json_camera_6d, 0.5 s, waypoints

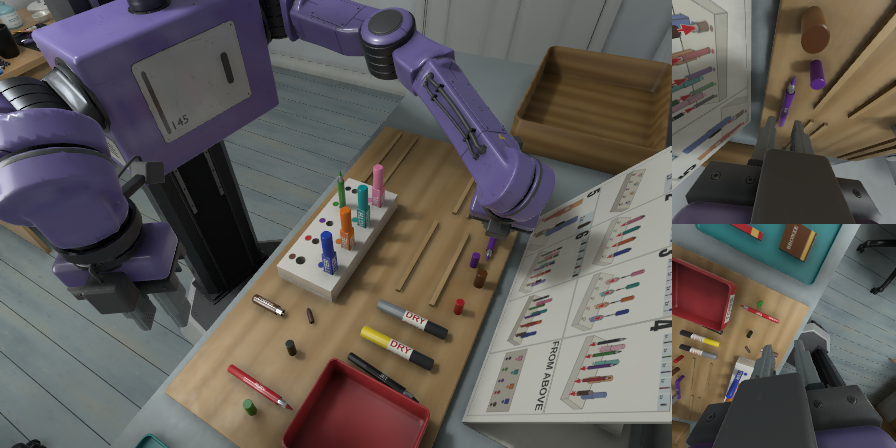R -192 99 456, 7 66 74, -100 9 2, 30. L 284 -2 714, 28 23 93, -90 -28 34, 24. Base. Camera 610, -7 -66 -74
{"right": {"position": [-0.192, 0.099, 0.456], "rotation": [0.057, 0.743, -0.667, -0.996, 0.092, 0.017], "gripper": 0.030}, "left": {"position": [0.284, -0.002, 0.714], "rotation": [-0.337, 0.933, -0.125, -0.900, -0.280, 0.335], "gripper": 0.024}, "base": [0.000, 0.000, 0.000]}

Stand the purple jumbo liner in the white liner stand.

{"right": {"position": [-0.192, 0.099, 0.456], "rotation": [0.057, 0.743, -0.667, -0.996, 0.092, 0.016], "gripper": 0.030}, "left": {"position": [0.286, 0.018, 0.736], "rotation": [-0.339, 0.933, -0.125, -0.899, -0.281, 0.337], "gripper": 0.024}, "base": [0.000, 0.000, 0.000]}
